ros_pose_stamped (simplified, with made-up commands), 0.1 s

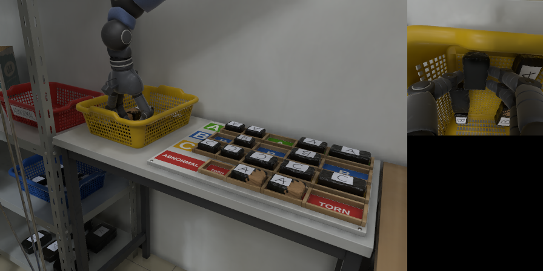R 490 -87 43, 18 2 -98, -10 99 0, 45, tips 0 -34 177, 15 34 178, -15 34 178. Base. Camera -123 -772 398, 76 52 -39, 59 -81 5
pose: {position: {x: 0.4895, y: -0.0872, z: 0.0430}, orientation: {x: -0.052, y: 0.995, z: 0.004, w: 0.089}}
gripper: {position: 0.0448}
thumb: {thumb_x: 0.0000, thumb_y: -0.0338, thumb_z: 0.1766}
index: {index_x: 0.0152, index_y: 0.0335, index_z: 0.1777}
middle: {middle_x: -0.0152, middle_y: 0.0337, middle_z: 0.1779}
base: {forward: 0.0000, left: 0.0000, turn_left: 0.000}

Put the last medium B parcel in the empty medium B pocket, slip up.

pose: {position: {x: 0.4895, y: -0.0885, z: 0.0867}, orientation: {x: -0.069, y: 0.994, z: 0.005, w: 0.085}}
gripper: {position: 0.0299}
thumb: {thumb_x: 0.0000, thumb_y: -0.0293, thumb_z: 0.1750}
index: {index_x: 0.0152, index_y: 0.0314, index_z: 0.1772}
middle: {middle_x: -0.0152, middle_y: 0.0308, middle_z: 0.1773}
